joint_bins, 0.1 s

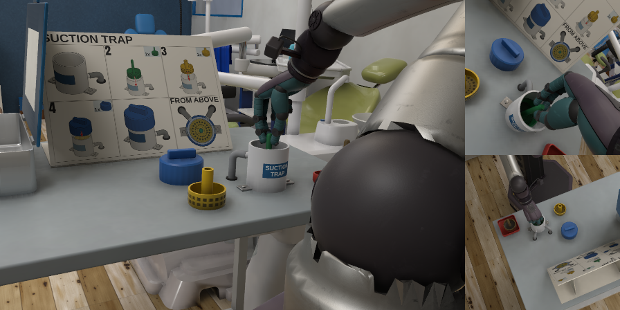R joints 93 49 66 91 -36 37 -17, 469 -369 100, -2 2 -100, 99 -14 -3, 5, tips 14 36 125, 24 57 126, 6 56 125, -10 41 59, -21 40 53. Torso joints 625. Camera -52 284 312, 66 -70 -29, -72 -70 5

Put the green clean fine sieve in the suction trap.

128 128 128 128 128 128 128 42 128 124 128 128 132 128 128 132 128 128 128 129 128 128 129 128
